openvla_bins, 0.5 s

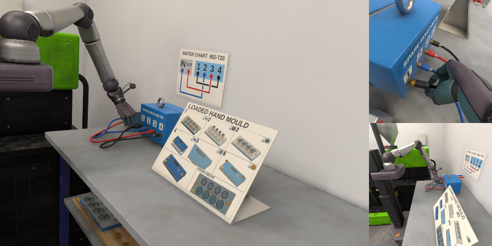R -255 18 1482, 15 84 52, 61 33 -72, 0, tips 15 42 123, 16 59 123, 6 44 69, -10 40 62, -21 40 55. Base. Camera 464, 11 -96 -24

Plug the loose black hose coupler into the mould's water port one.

137 125 142 128 128 128 0 128 130 126 128 126 126 128 128 124 128 128 125 127 128 126 128 128 128
